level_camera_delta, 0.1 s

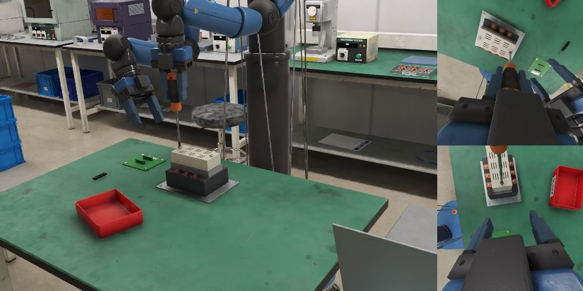R -217 397 1245, 36 83 -42, -59 -15 -80, 76. L -128 314 1183, 0 100 2, -93 -1 37, 31. Base. Camera 560, -2 36 93, 100 5 0

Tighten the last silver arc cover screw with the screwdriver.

R500500500 L501501500500555500469 B500500500
